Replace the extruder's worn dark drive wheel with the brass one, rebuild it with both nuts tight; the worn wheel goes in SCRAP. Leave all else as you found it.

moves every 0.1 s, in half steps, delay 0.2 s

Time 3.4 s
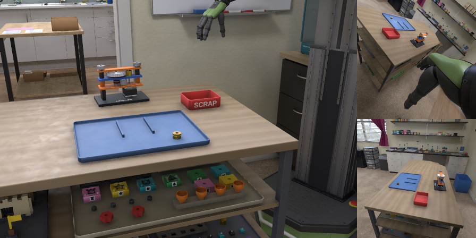C521 R532555640500600500425500434096t515488623i521606624m504606625r487607622e542451704

hold
B500500505
B500500516
B500500532
R499500496 B500500547
B500500558
B500500565
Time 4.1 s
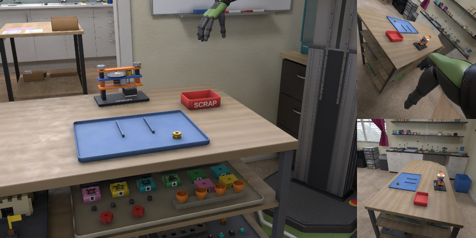C521 R533555629500600500431500428096t515488623i521606624m504606625r487607622e537451694

R502498499 B500500569
B500500568
B500500564
B500500556
R500500500 B500500544
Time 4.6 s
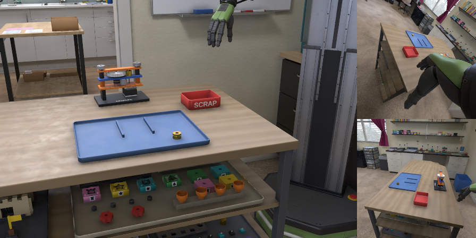C521 R540555598500600500451500413096t515488623i521606624m504606625r487607622e528451661

B500500530
R500500503 B500500514
hold
R500500503 B500500500
B500500502
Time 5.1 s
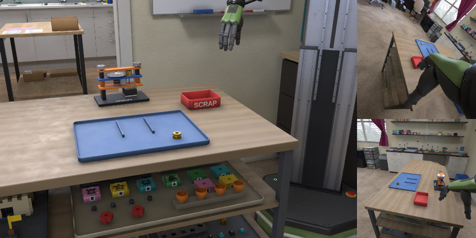C521 R545555586500600500460500408096t515488623i521606624m504606625r487607622e527451648

B500500505
B500500507
B500500508
B500500509
B500500511
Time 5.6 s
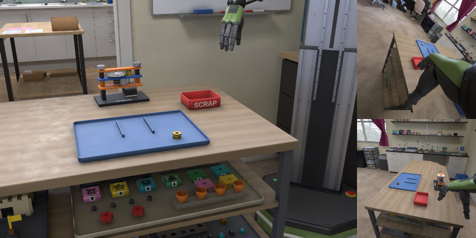C521 R546555584500600500462500408096t515488623i521606624m504606625r487607622e527451647

B500500512
B500500513
B500500513
B500500514
B500500515
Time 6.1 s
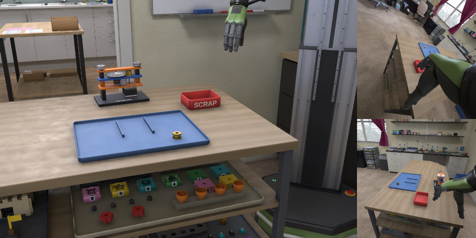C521 R549555580500600500466500406096t515488623i521606624m504606625r487607622e526451642

B500500516
B500500517
B500500517
B500500517
B500500517
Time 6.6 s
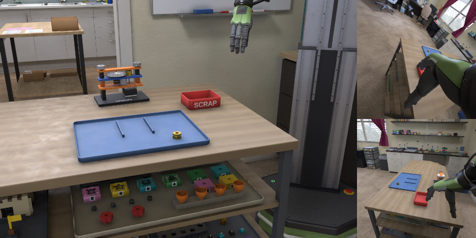C521 R552555573500600500471500404096t515488623i521606624m504606625r487607622e527451634

B500500518
B500500518
B500500517
B500500516
B500500516
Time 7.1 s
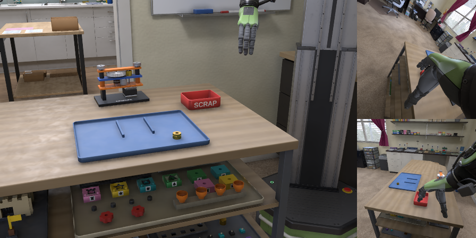C521 R557555567500600500478500402096t515488623i521606624m504606625r487607622e528451625

B500500516
B500500515
B500500514
B500500513
B500500512
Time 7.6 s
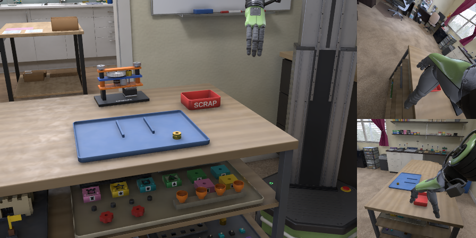C521 R562555561500600500484500401096t515488623i521606624m504606625r487607622e529451618

B500500510
B500500509
B500500508
B500500507
B500500505
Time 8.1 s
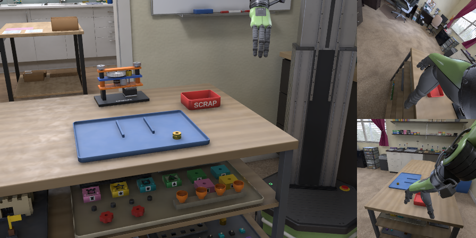C521 R566555557500600500488500401096t515488623i521606624m504606625r487607622e530451612

B500500504
hold
hold
hold
hold
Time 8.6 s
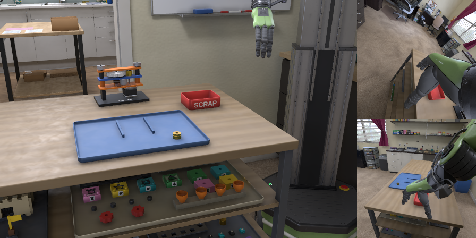C521 R567555556500600500489500401096t515488623i521606624m504606625r487607622e531451610

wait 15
B506500503
B514500507
B524500512
B533501517
B541501522
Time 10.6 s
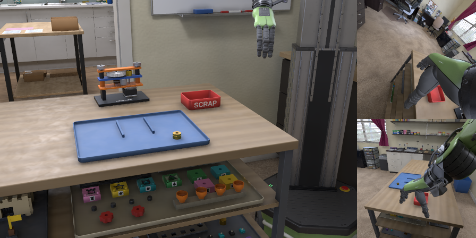C521 R568554551500600499491500400096t515488623i521606624m504606625r487607622e531451606

B548501524
B555501526
B560502529
R502500496 B564502532
B566502532
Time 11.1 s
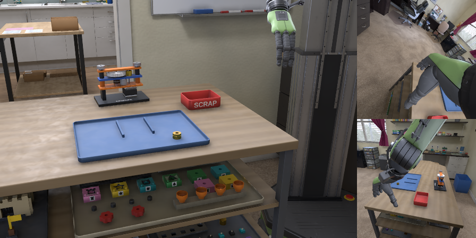C521 R576555513500600500501500400096t515488623i521606624m504606625r487607622e534451562

B568502533
B567502534
B566502533
B563502531
B560502529
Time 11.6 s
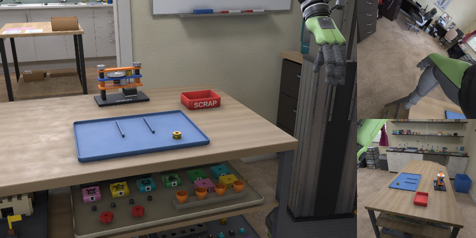C521 R590555470500600500513500401096t515488623i521606624m504606625r487607622e541451520

B555502527
B548501523
B540501519
B532501516
R498498507 B523501511
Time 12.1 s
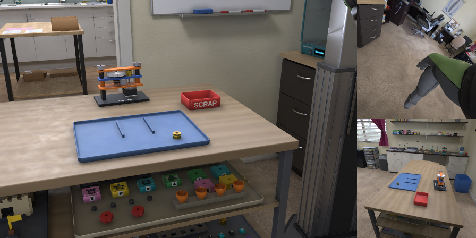C521 R608555431500600500524500403096t515488623i521606624m504606625r487607622e556450470

B514500505
B507500502
B508500501
B518500501
B531500501
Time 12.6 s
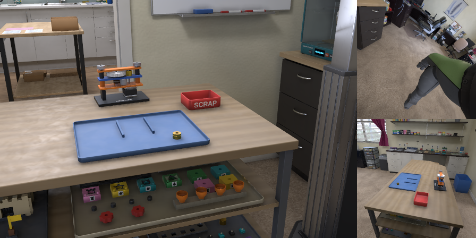C521 R612555423500600500526500403096t515488623i521606624m504606625r487607622e559451461

B542500500
B552500499
B558500499
B561500499
B563500499
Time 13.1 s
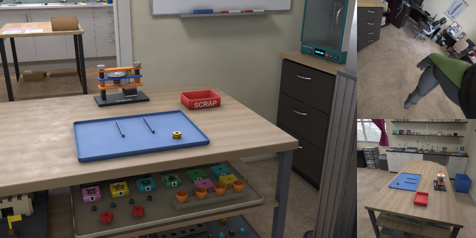C521 R619555399500600500526500403096t515488623i521606624m504606625r487607622e566451437

B562500499
B558500499
B551500500
B543500500
B532500500
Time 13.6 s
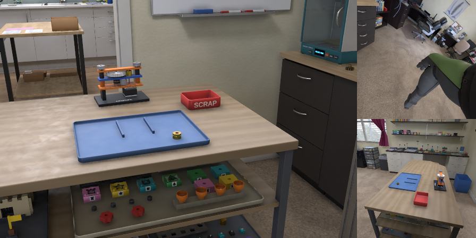C521 R627555367500600500526500403096t515488623i521606624m504606625r487607622e574451406

B520500500
hold
B503500497
B505500492
B510500486
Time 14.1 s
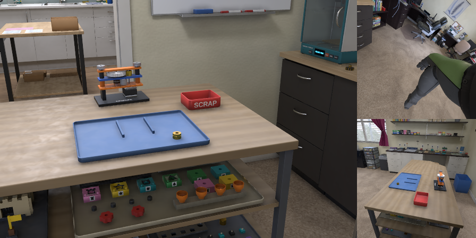C521 R630555358500600500525500403096t515488623i521606624m504606625r487607622e576451396

B515500480
B519500473
B523499466
R498500501 B527499460
B530499456
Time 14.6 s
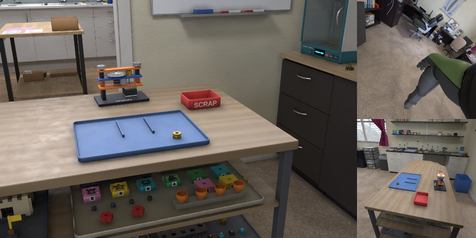C521 R623555355500600500518500402096t515488623i521606624m504606625r487607622e573451397

B533499451
B537498445
B541498440
B544497437
B547497433
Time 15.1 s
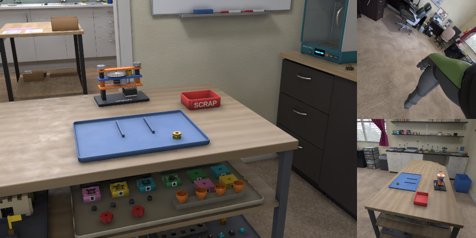C521 R606555351500600500500500400096t515488623i521606624m504606625r487607622e565451401

B549497430
R498500501 B551496427
B552496424
B555496422
R500502500 B556496421
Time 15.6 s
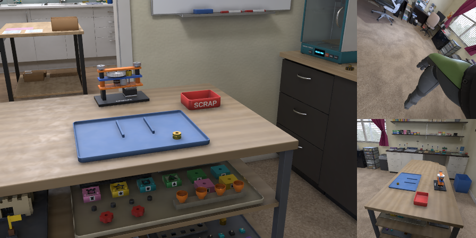C521 R579555349500600500473500404096t515488623i521606624m504606625r487607622e554451408

B557495418
B557495418
B558495418
B558495418
B558495418
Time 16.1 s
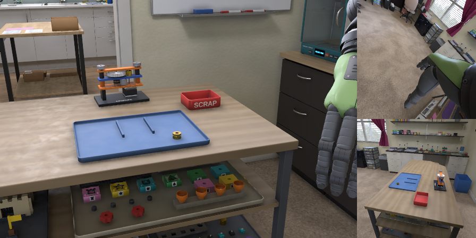C521 R547555358500600500442500419096t515488623i521606624m504606625r487607622e542451423

B557495420
B557495420
B555495422
B554495424
B552495427
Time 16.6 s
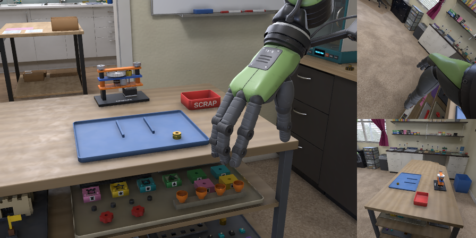C521 R523555373500600500421500439096t515488623i521606624m504606625r487607622e538451435

B551496430
B548496434
B545496437
B543496440
B540497446
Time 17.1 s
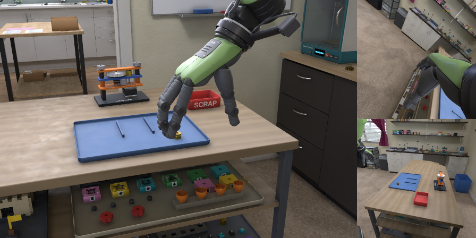C521 R505555393500600500407500463096t515488623i521606624m504606625r487607622e536451449

B536497452
B532498457
B529498463
B525498469
B522498474
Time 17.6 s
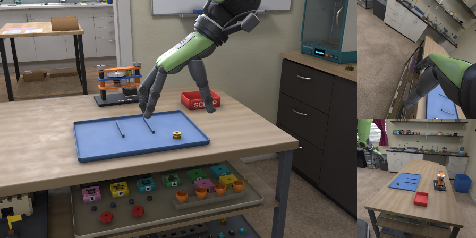C521 R496555413500600500401500485096t515488623i521606624m504606625r487607622e539451462

R500500497 B518499480
B513499486
R499498498 B509499490
B505499493
hold
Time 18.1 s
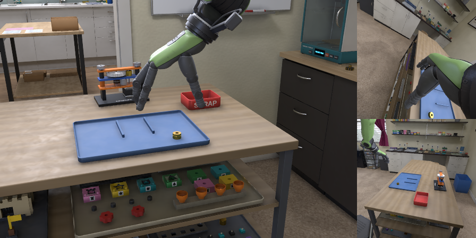C521 R492555420500600500400500493096t515488623i521606624m504606625r487607622e540451465

hold
hold
hold
hold
hold
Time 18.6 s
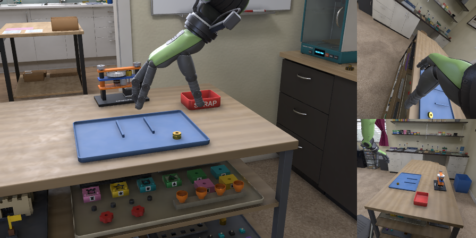C521 R492555421500600500400500494096t515488623i521606624m504606625r487607622e539451466

hold
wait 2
B500500500
Ri499500500m500496500
Ri497500500m500476497r500484501
Ri496500500m501449480r500456492
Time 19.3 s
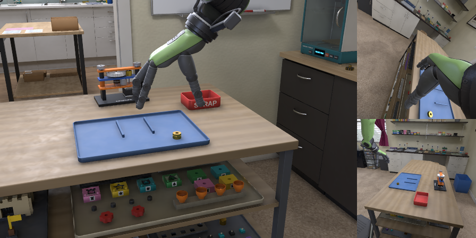C521 R492555421500600500400500494096t515488623i521606624m504606625r487607622e540451466

Ri495500500m502445456r502438465
Rm502466457r503452448
Rm501488473r502479458
hold
Rm500499495r500499493
